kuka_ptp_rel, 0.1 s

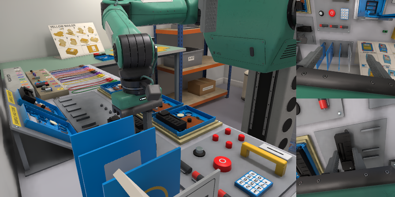R joints 91 2 -102 80 -87 78 -18, 569 110 26, 0 0 -100, 99 11 0, 33. L joints 115 61 -94 101 -74 105 -138, 546 366 292, 0 0 -100, 0 100 0, 110. Torso joints 562. Camera 755 533 307, -42 -83 -37, -88 47 -5

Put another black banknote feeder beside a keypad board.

R: PTP_REL {A1 1.03, A2 0.63, A3 0.74, A4 0.98, A5 0.71, A6 0.88, A7 0.23}
R: GRIP(23.0)
